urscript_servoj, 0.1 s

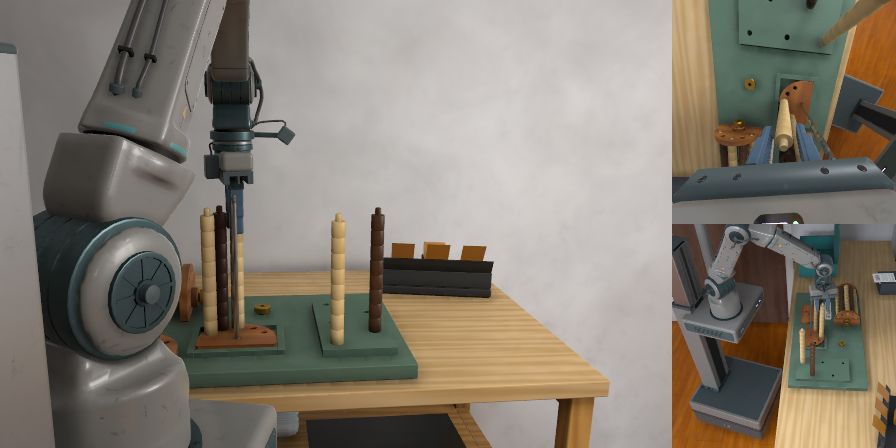R joints 22 24 33 104 -16 56 -98, 540 30 221, 0 0 -100, -90 -43 0, 33. Torso joints 546. Base. Camera -384 -264 431, 97 13 -21, 14 -99 1
servoj([0.3903, 0.4248, 0.5780, 1.8205, -0.2810, 0.9740, -1.7108])
rq_move(179)
set_torso([0.546])
set_base([0.000, 0.000, 0.0000])

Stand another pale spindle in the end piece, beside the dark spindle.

servoj([0.3909, 0.4261, 0.5786, 1.8208, -0.2796, 0.9737, -1.7116])
rq_move(171)
set_base([0.000, 0.000, 0.0001])
